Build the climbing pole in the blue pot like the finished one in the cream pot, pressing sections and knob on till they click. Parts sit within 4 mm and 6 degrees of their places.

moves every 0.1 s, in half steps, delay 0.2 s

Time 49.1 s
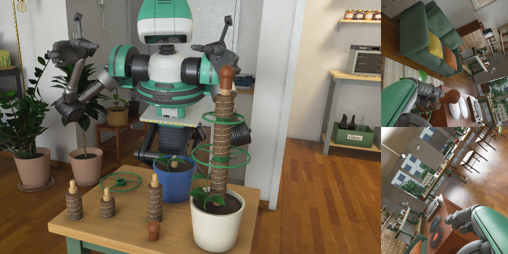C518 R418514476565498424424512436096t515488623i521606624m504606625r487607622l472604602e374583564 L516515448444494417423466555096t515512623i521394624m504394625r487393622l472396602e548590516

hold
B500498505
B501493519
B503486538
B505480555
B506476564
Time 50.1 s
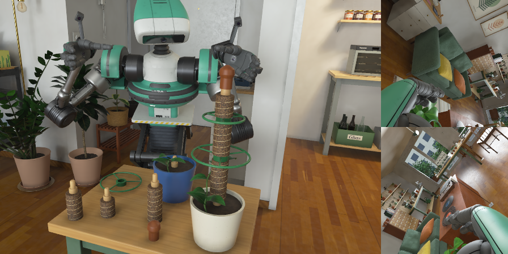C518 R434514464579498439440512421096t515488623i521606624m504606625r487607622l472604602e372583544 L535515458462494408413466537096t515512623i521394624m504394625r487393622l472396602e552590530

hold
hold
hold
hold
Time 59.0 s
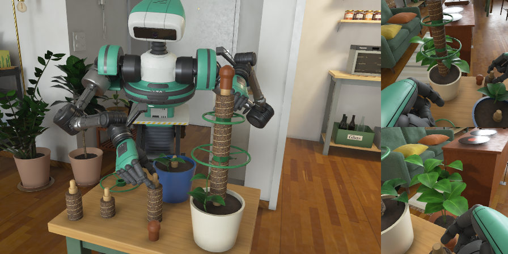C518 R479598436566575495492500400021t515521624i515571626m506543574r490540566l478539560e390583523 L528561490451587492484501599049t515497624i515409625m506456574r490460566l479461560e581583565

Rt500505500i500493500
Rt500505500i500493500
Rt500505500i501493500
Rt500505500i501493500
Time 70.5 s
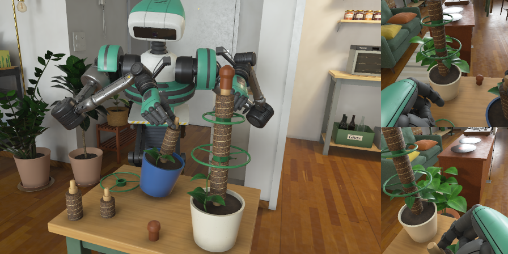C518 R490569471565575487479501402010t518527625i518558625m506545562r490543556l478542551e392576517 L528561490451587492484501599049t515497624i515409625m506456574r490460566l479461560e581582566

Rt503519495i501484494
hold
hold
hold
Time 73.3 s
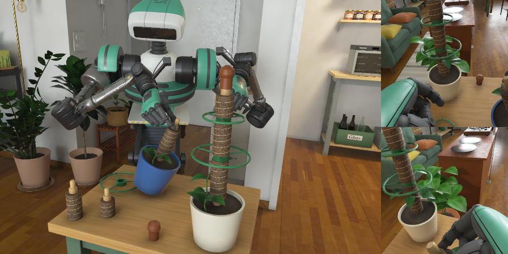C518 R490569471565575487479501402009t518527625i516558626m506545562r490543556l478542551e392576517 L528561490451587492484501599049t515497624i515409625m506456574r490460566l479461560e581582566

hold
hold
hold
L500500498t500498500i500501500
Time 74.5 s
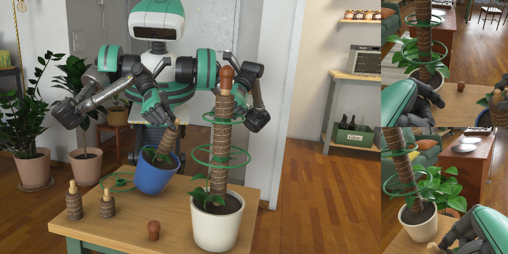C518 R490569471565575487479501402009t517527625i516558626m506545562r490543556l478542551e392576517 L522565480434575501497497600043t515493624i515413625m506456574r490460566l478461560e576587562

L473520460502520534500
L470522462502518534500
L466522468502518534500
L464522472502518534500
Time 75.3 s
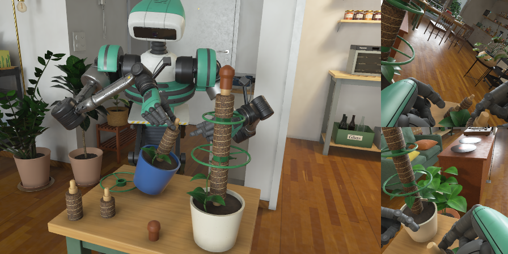C518 R490569471565575487479501402009t517527625i516558626m506545562r490543556l478542551e392576517 L508572467411537525527499596044t515493624i515413625m506456574r490460566l478461560e560596552

L478508505
hold
hold
hold
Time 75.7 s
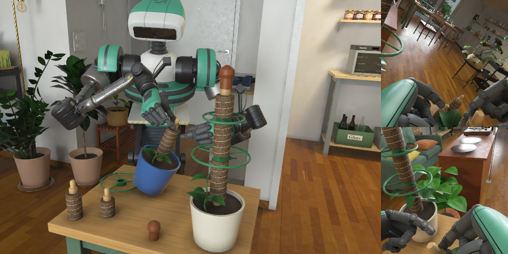C518 R490569471565575487479501402009t517527625i516558626m506545562r490543556l478542551e392576517 L502574468409531528530500595044t515493624i515413625m506456574r490460566l478461560e555599552

Rt500517495i503482493
L498500502t500496500i500503500
L486506505t500495500i500505500
L473514510
L463516512t500489500i500509500m500500499r500500499l501500499
L459516513502500498500t500499500i500501500m500500501r500500501l501500500
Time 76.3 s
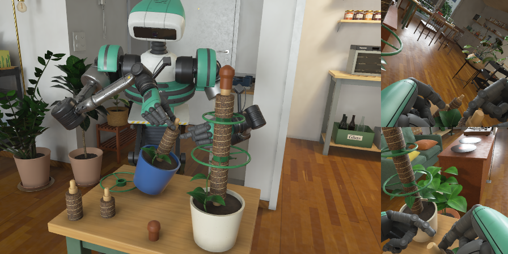C518 R490569471565575487479501402009t517527625i516558626m506545562r490543556l478542551e392576517 L501575468409531528530500595040t515491624i515415625m506456574r490460566l478461560e554599553

L461514512m500500501
L469510510500500500500m500500501r500500501
L475510510
L480508507
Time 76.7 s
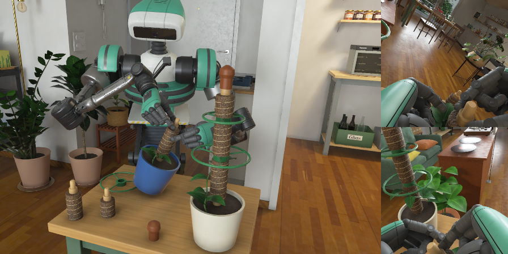C518 R490569471565575487479501402009t517527625i516558626m506545562r490543556l478542551e392576517 L493578470410532528530499595033t515486624i515419626m506456575r490460566l479461560e552602555

L488502505
hold
L500500500
hold
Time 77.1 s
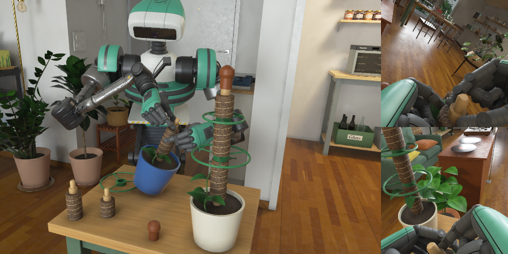C518 R490569471565575487479501402009t517527625i516558626m506545562r490543556l478542551e392576517 L489580472409532528530500595036t515488624i515418625m506456575r490460566l479461560e550603556

Lt500496500i500503500
Lt500494500i500505500
hold
Lt500496500i500505500
Lt500501500i500505500
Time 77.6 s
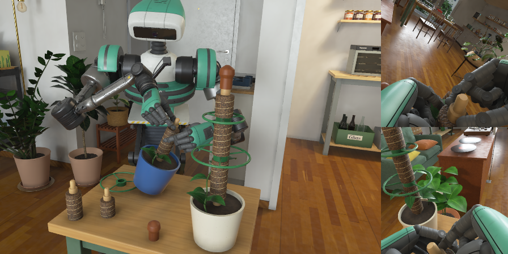C518 R490569471565575487479501402009t517527625i516558626m506545562r490543556l478542551e392576517 L489580472410532529530500595031t515485624i515421625m506456575r490460566l479461560e550603556

L500500500500498500500i500505500
Li500505500
Li500505500
Li500505500
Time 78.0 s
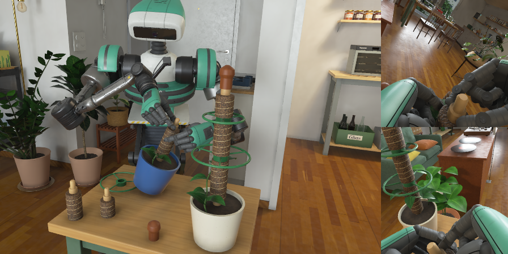C518 R490569471565575487479501402009t517527625i516558626m506545562r490543556l478542551e392576517 L489580472409532528529500596028t515485624i515427626m506456575r490460566l479461560e550603557

Li500505500
Lt500496500i500504499m500500499
Lt501489499i501510498m500500497r500500498l500500498
Lt501482497i502516495r500500497l500500497
Lt501481497i502518495m500500497
Lt501480496i502519494m500500497r500500497l501500497
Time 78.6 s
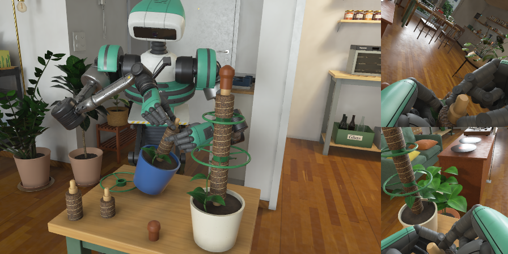C518 R490569471565575487479501402010t517527625i516558626m506545562r490543556l478542551e392576517 L489580472409532528529500596025t515484624i515431625m506456574r490460566l479461559e550603557

Lm500500497r500500497
Lm500500497l501499498
Lm500500497r500500497l500500498
Rt500514497i502486495
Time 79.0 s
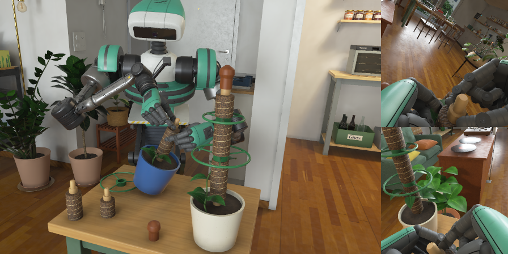C518 R490569471565575487479501402010t517527625i516558626m506545562r490543556l478542551e392576517 L489580472409532528529500596023t515482624i515432625m506456569r490460561l479461555e550603557

Rt500505499i501494498 Lm500500497r500500497l500500498
Rt500499500i500501500
Rt500499500 Lm500500497r500499498l500499498
R500498500t500499500i500502500
R492490502t500498500i499502500
R482478503t500496500i499506500m500500501r500499501l500500501 Lm500499499r499499499l500499499
R474472504t499493499i499512499m500499505r500498504l501498503e480484499
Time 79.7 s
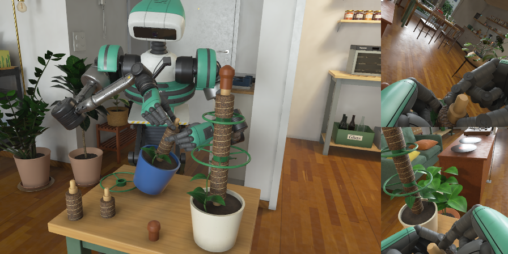C518 R490569471565575487479501402013t516524625i516559626m506545562r490543556l478542551e392576517 L488580472409532528529500596023t515483624i515432625m506456564r491459558l479460552e550603557

R468470506t499496499m500499504r500499503l501498505
R454480501500500498500t499500500i500507500m500499507r500498506l500499503 Lm500499499r500499499
R437494494498502496500t499503500r500499504l500500502
R421520483498502492500m500500506l500500502
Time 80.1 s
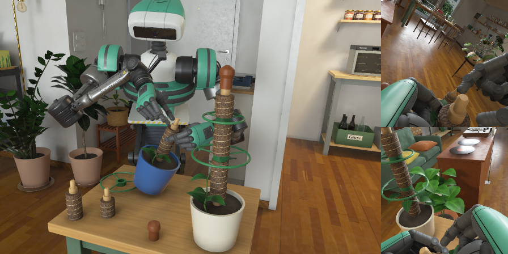C518 R486564472565575487479501402023t516519624i515569625m506544566r490541559l479540554e388573517 L488580472409532528529500596024t515483624i515432625m506455563r490459557l478459551e550603557

R414542475497504490500i500499500m500500502r500500502
R416562473497504490500m500500502r500500502e413516582
R422570477495504488500m500500502r500500502l500500502e419510585
R429578486495504488500r500500502e427506589
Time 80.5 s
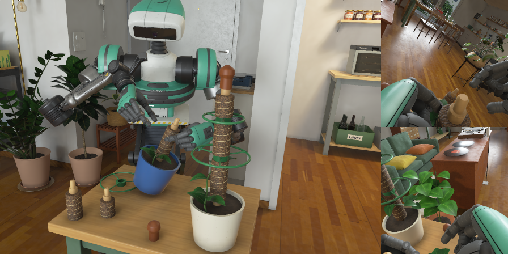C518 R471567469568572485478501402021t515522624i515572626m506543572r490540563l478540557e374576527 L488580472409532528529500596024t515483624i515432625m506455562r490458556l478459551e550603557

R436586498497504488500m500500502r500500502
R445590515497504488500l501500501
R454592535495504488500 Lt500480496r500499499l500499500
R471586556495504490500
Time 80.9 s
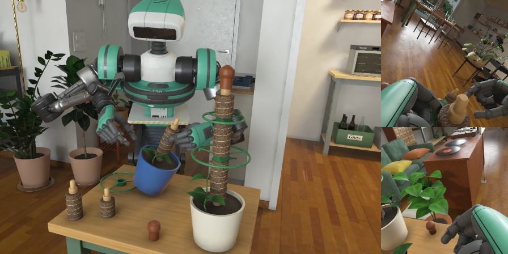C518 R456582466574565482475501403021t515522624i515572626m506543574r490540565l478540558e359577545 L488580472409532528529500596024t515483624i515432625m506455562r490458556l478459551e550603557

R486578569497504490500l500499501
R502566570497504490500
R514554561498502492500e503520556
R524538539e514528529
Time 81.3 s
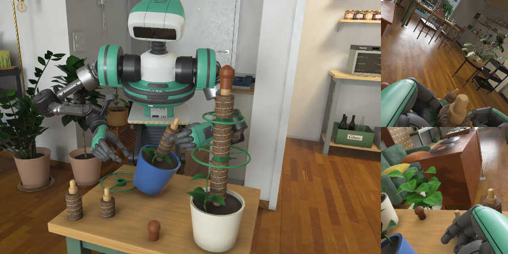C518 R449600476578559478473500404021t515522624i515572626m506543574r490540566l479539559e352577563 L488580472409532528529500596024t515483624i515432625m506455562r490457556l478458551e550603557

R527526514e521530509
R518514501
hold
hold
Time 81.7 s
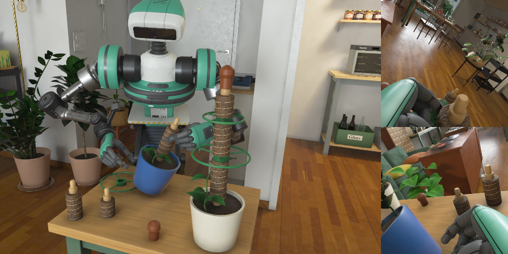C518 R453608484580556476472500404021t515522624i515572626m506543574r490540566l478539560e354583571 L488580472409532528529500596024t515483624i515432625m506455562r490457556l478458551e550603557

hold
R510502497
R520506495502500498500
R526508494
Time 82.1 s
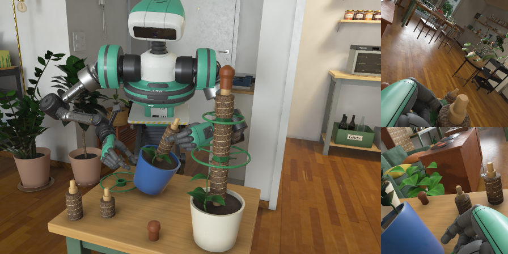C518 R454609484580556476472500404021t515522624i515572626m506543574r490540566l478539560e355583571 L488580472409532528529500596024t515483624i515432625m506455562r490457556l478458551e550603557

R524506495 L502498500
R522506495 L502496500498500496500
R520508495 L502494500498500492500
R522510495 L500492500497500490500
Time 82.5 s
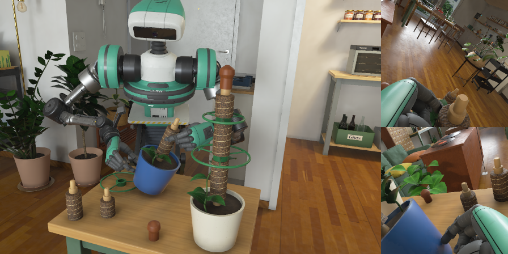C518 R458610483580555477471501404020t515522624i515572625m506543574r490540566l478539560e359588569 L488580472409532528529500596024t515483624i515432625m506455562r490457556l478458551e550603557

R524512494t501501500 L500492500495500490500
R522510495 L504494498495500490500
R518508495t502501500i501499500 L502494500495500490500
R518508495 L500494502495500490500
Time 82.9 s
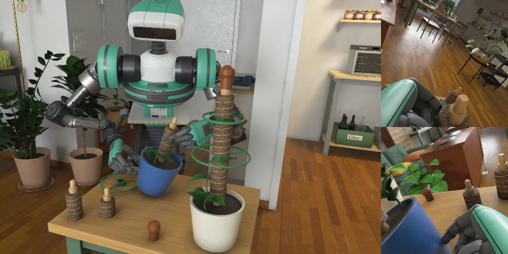C518 R461612482580555477471501404021t514522624i514572625m506543574r490540566l478539560e361591568 L488579472412539526529500596024t514483624i515432625m506455562r490457556l478458551e552602556

R518510495 L500494502495500490500
R518508497i501499500 L502496500496502492500
R516506497t502501500 L502496500496500492500
R516508497t502501500 L502494500497500490500
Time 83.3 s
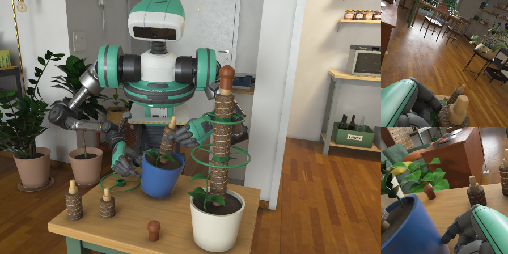C518 R464614481580555477472501404021t514522624i515572625m506543574r490540566l478539560e365593567 L488579472415546525529500596024t514483624i515432625m506455562r490457556l478458551e554601554

R518508495t502501500 L502494502497500490500
R518508495t503501500 L502496500495500490500
R516506497i501499500 L502496502495500490500
R510502499
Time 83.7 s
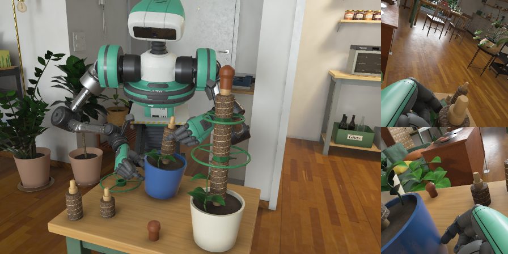C518 R467616480580555477472501404020t515522624i515572625m506543574r490540566l478539560e367596567 L488579472418552524529500596024t513483624i515432625m506455562r490457556l478458551e555599553

Rt502502500
hold
hold
R488494505t501495500i500505500e484488499
R475490510t501487500i501513500 L500496500
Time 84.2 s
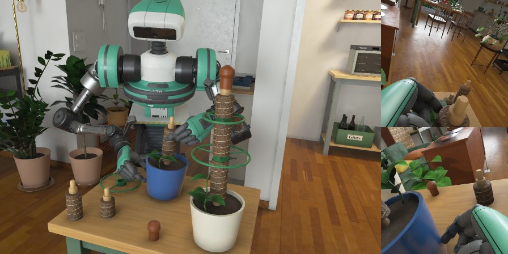C518 R468617479580555477472501404020t516522624i515572625m506543574r490540566l478539560e369597566 L488579472420556523529501596024t512482624i515432625m506455562r490457556l478458551e556599552

R461488510500496504500t500481500i500518500 L498496500498500498500
R455482511500492508500t499484500i500515500 L494498502498500496500
R450472505499486516500i499508500 L490500505498500494500
R450462501499480522500t499497500 L488502505498500492500
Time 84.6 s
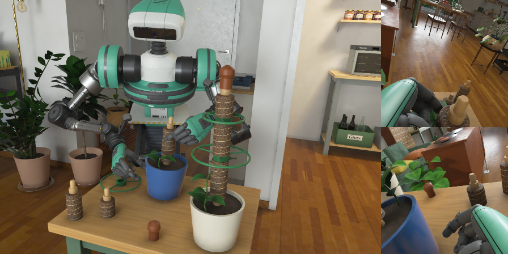C518 R462615481580557478473501404041t516509625i516586626m506543574r490540566l478539560e364593567 L488579472421556523529501596024t513483624i515432625m506455562r490457556l478458551e556599552

R450454495502476526500 L488502505498500492500t504480496i503518495
R447450491502474526500 L490502505498500492500
R443452494502474526500 L494500504498500494500
R442460498502474526500 L496500502498500496500
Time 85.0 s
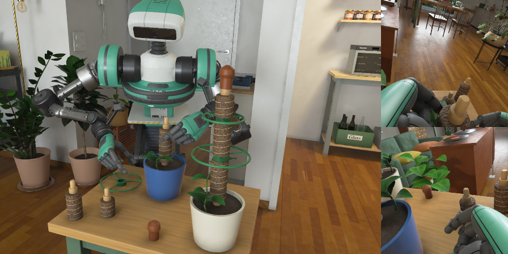C518 R452608481572568489487498401049t515503625i515591626m506543574r490540566l478539560e352577562 L485580473423560522529501596024t513483624i515432625m506455562r490457556l478458551e556598552

R442480506502476526500 L498500502500500496500e494500496
R443502514504476526500 L498500502
R457522517503480522500
R477532513501484518500 L498500502
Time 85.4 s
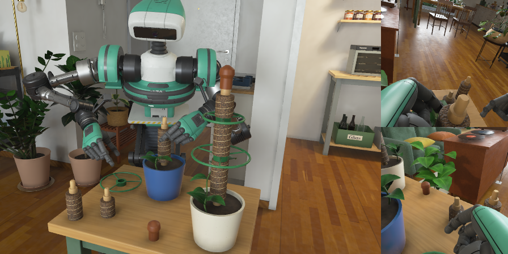C518 R439603482559581501505498400049t515503625i515591626m506543574r490540566l478539560e344559560 L484580473425563522529501596024t514482624i515431625m506455562r490457556l478458551e555598551

R497538510501490512500
R508534505500494506500
R508520503
hold
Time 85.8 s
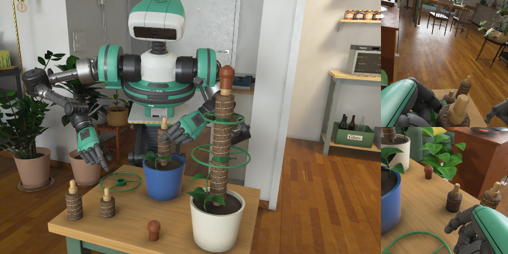C518 R435609484549587507515500401049t515503625i515591626m506543574r490540566l478539560e343555561 L484581473425563522529501596024t514482624i515431625m506455562r490457556l478458551e555598551

hold
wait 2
R510516503t500504500i500496500 Lt502490499i501509498
R520534505 Lt500499500i500501500
R526548506i500496500 Lt500501500i500499500
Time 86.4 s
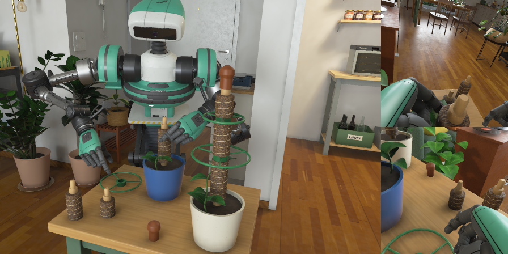C518 R435611484549587508516500401049t515503625i515591626m506543574r490540566l478539560e344557560 L484581473426563522529501596024t514482624i515431625m506455562r490457556l478458551e555598551

R528550504500500498500t500503500i500496500 L500498500t500502500i500499500
R524544504t500503500i500496500 L510490497t500502500i500498500
R520534503500500500500t500503500i500496500 L522480495t500503500i500498500
R516526503t500503500i500496500 L534474492t501507500i501489500m500501504r500502504l501502502
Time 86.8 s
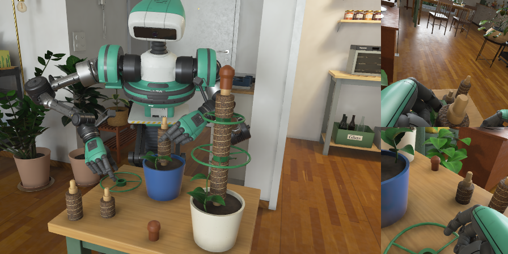C518 R440620485549587508516500401043t515507625i515586626m506543574r490540566l478539560e347565559 L484580473426563522529501596027t513484624i514429626m506455562r490457556l478458551e555598551

R514522503t500503500i500495500 L541476489500500498500t501512500i500485500m500501506l500501503
R508512501t500503500 L559484486500496494500t501513500i500483500r500502507l501502506
Rt500503500i500495500 L579498485499490490500t501508500m500500506r500501505l500501503
Rt500503500i500495500 L593514486497486486500t501502500m500500505r500501504l501502503
